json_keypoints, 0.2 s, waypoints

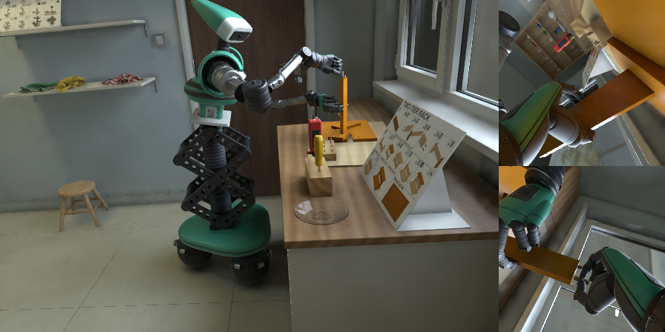R 603 -180 1045, 86 -24 -45, 27 96 0, 0, tips 18 36 106, 19 54 107, 7 43 68, -10 41 61, -21 40 55. L 602 -166 900, 86 -51 1, 51 86 -1, 54, tips 15 -11 124, 24 -80 126, 6 -80 125, -10 -43 56, -22 -42 51. Base. Camera 184 -1836 1291, -2 93 -36, 100 -1 -9
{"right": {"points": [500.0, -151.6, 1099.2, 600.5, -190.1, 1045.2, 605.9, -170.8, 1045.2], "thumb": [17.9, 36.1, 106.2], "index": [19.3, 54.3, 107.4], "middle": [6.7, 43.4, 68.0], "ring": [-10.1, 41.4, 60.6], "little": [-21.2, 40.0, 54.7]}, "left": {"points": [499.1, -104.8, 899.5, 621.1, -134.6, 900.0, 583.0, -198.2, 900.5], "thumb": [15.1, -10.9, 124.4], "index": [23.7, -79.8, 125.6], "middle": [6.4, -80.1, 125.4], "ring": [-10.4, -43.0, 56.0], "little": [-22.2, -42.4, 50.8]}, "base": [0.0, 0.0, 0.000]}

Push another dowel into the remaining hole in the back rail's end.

{"right": {"points": [500.3, -151.7, 1095.8, 600.8, -190.2, 1041.8, 606.1, -170.9, 1041.8], "thumb": [17.7, 38.3, 105.0], "index": [19.0, 52.1, 106.3], "middle": [6.7, 43.4, 68.1], "ring": [-10.3, 41.5, 60.8], "little": [-20.7, 39.9, 54.6]}, "left": {"points": [499.3, -104.8, 898.6, 617.4, -141.1, 898.9, 587.1, -191.8, 899.4], "thumb": [19.4, -42.0, 118.4], "index": [22.5, -64.0, 123.4], "middle": [5.2, -65.9, 122.2], "ring": [-10.7, -42.5, 55.9], "little": [-21.7, -41.9, 51.1]}, "base": [0.1, 0.0, 0.000]}
